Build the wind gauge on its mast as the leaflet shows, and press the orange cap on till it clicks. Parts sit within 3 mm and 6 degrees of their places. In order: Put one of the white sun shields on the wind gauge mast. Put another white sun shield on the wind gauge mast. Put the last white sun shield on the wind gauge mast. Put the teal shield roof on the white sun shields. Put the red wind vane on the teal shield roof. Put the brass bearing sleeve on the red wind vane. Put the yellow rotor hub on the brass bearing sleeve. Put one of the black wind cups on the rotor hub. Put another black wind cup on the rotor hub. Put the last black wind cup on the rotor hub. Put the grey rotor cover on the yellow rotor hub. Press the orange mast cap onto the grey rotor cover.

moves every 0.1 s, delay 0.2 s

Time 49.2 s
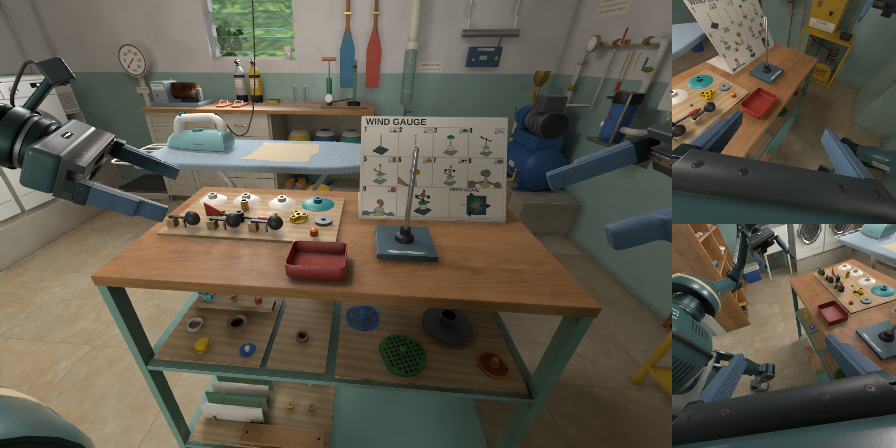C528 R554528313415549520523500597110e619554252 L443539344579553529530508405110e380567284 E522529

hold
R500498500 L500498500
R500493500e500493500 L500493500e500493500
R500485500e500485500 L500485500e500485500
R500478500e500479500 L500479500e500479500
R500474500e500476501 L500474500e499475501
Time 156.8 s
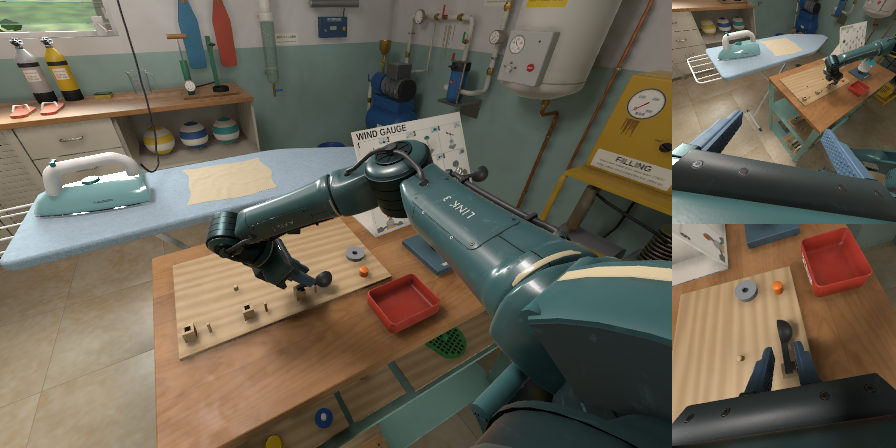C535 R484619365555578529546501411028e522545340 L371536245519553583596508473110e387564160 E465536

R500505500
hold
hold
R500500500500500500472
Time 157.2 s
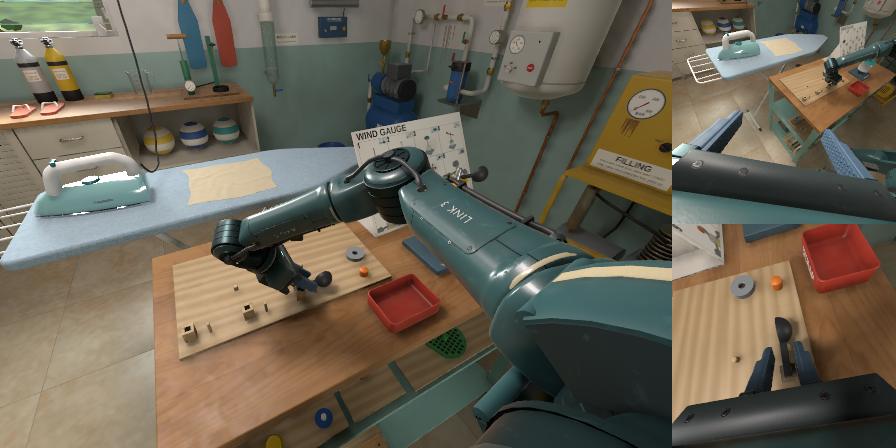C535 R484622365555578529546501411028e522547340 L371536245519553583596508473110e387564160 E465536

hold
hold
hold
hold
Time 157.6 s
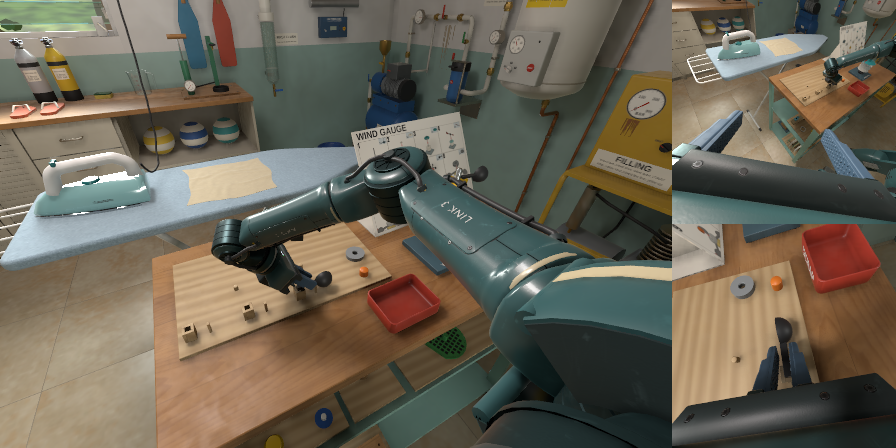C535 R484622366555578529546501411010e522547340 L371536245519553583596508473110e387564160 E465536

hold
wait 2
R501486500
R504473502500498500500
R511470506500492500500
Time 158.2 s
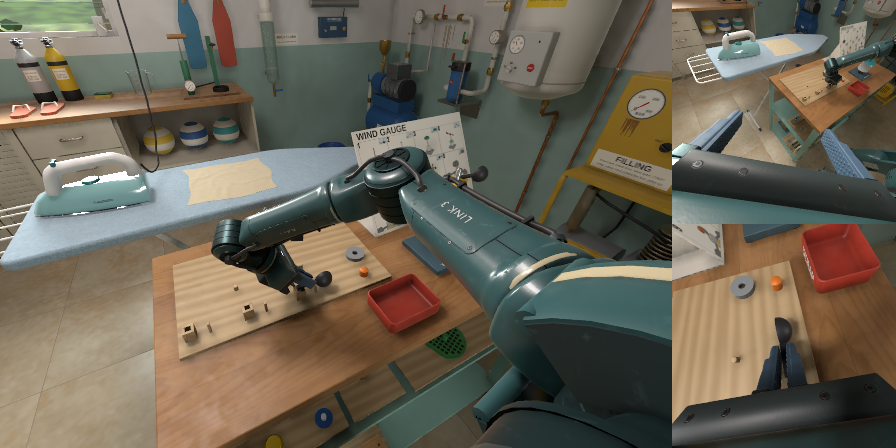C535 R485620365556578530546501411009e522546340 L371536245519553582596508473110e387564159 E465536

R519478509500485499500
R523483512500481499500
R524484512500480499500
R524484512500481499500
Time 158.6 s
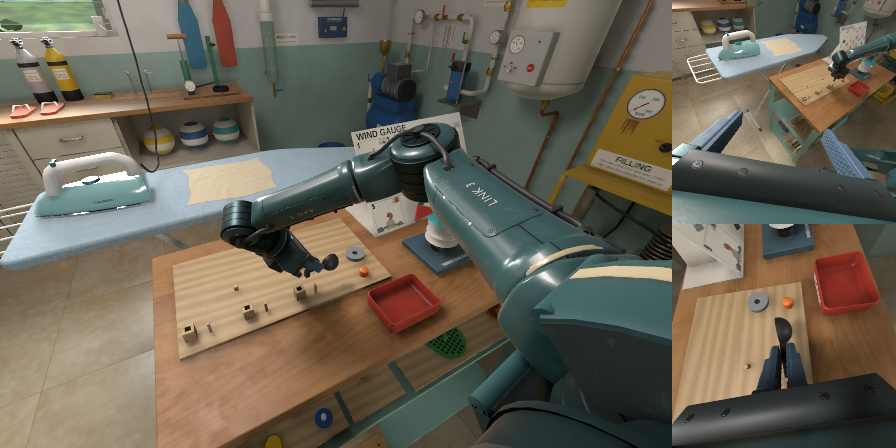C535 R493609370548577541564501424009e533537342 L371536245519553583596508473110e387564160 E465536

R524484512501481499500
R523484512501481499500
R523484511500481499500e542486494
R523485511500481499500e545487491
